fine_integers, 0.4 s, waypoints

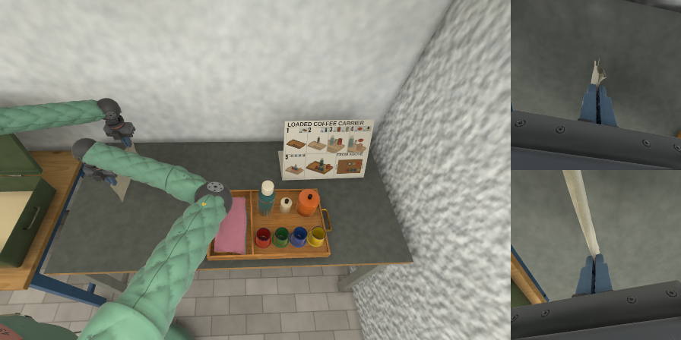R 669 215 982, 1 -1 -100, 21 -98 1, 2. L 875 258 981, 0 -1 -100, 20 -98 1, 2. Base. Camera 233 -463 1902, 57 10 -82, 22 -98 3
66854,21513,98221,31174,3247,100,213,87486,25798,98133,31141,3071,-53,250,0,0,0

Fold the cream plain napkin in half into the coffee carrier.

65353,13000,98774,30914,3359,35,175,85849,17459,98750,30882,3286,-66,483,1,3,0
